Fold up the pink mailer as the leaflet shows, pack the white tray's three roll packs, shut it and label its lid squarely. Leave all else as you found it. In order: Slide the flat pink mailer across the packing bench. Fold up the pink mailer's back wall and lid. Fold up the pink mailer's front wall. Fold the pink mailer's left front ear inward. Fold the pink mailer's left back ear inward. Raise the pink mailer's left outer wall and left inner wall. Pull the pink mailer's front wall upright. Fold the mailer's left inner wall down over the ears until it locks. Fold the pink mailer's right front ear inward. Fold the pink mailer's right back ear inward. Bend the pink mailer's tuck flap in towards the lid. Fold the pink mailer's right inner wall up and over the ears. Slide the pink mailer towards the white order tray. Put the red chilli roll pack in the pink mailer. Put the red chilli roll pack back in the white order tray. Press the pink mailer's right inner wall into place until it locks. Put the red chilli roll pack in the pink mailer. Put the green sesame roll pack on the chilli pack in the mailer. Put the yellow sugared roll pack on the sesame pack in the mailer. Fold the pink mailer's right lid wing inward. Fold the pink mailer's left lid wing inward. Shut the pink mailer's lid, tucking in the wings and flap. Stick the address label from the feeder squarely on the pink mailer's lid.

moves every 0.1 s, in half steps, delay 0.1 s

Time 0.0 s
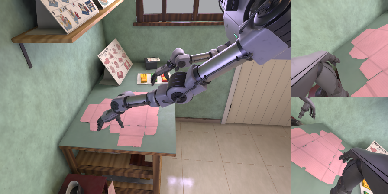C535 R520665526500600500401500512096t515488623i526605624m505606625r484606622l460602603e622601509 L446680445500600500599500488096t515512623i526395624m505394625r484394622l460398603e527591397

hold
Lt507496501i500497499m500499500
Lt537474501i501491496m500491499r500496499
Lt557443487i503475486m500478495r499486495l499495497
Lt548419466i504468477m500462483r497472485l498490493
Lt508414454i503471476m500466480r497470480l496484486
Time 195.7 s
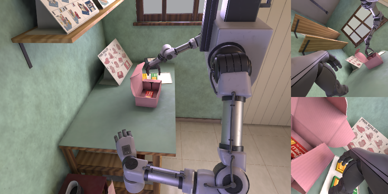C535 R510686602500600500401500510075t515502625i525591625m505592625r485591622l463590609e607605580 L472668405479561576516579441051t515486625i524420625m505420625r486419622l465419609e557635335

R509538601500490500500
R505526567
R502512524502496500500
hold
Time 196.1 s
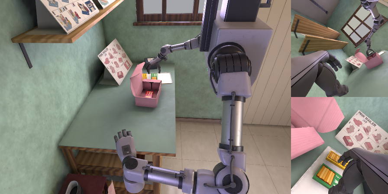C535 R511692619500600499400500505075t515502625i525591625m505592625r485591622l463590609e599614578 L472667405479561576516579441051t515486625i524420625m505420625r486419622l465419609e557635335

hold
R497478466502504500500i500499500m500499500l500499500
R496458429500510500500t500504500i500495500m500495500r500496500l501496501
R494452404500510500500
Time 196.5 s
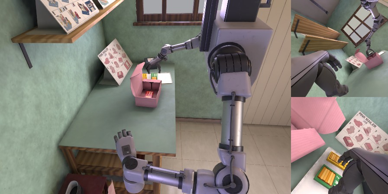C535 R511689615500600501400500507074t515502625i524591625m505591625r485591622l463588609e600612578 L471667405479561576516579441051t515486625i524420625m505420625r486419622l465419609e557635335

R490456397498510500500t500504500r500496500
R483464395498508500500i500498500l499503499
R481474395498508500500t500507500i500496500m500498500
R477484394498508500500t500501500i500501500m500499500
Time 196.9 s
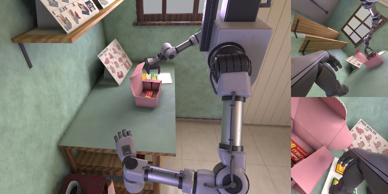C535 R509681594500600501401500513065t515506625i524586625m505587625r486587622l464583611e607598582 L472668405479561576516579441051t515486625i524420625m505420625r486419622l465419609e557635335

R473490395498508500500i500501500
R471498394498508500500i500502500m500501500
R471504396500508500500l500499500
R472516398500506500500l499503499
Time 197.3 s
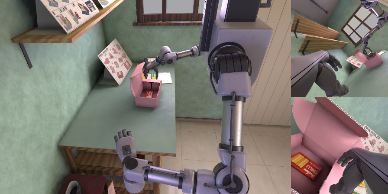C535 R504680573500600500402500520064t515507625i524586625m505586625r486587622l464583611e610620570 L472668405479561576516579441051t515486625i524420625m505420625r486419622l465419609e557635335

R473528402500504500500
R478550413500504500500
R484572430
R491592457500502500500
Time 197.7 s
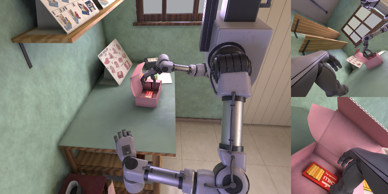C535 R499687554500600500403500523064t515507625i524586625m505587625r486587622l464583611e603649539 L472667404479561576516579441051t515486625i524420625m505420625r486419622l465419609e557635335

R497596480
R501576496
R500548500
R500522502
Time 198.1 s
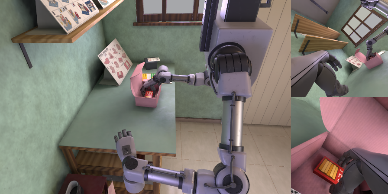C535 R498704549500600500403500523064t515507625i524586625m505587625r486587622l464583611e600655523 L472668404479561576516579441051t515486625i524420625m505420625r486419622l465419609e557635335

R500508500
hold
R500500500t500501500i500498500m500498500r500499500
Rt500505500i499495500m500495500r500495500l500501499
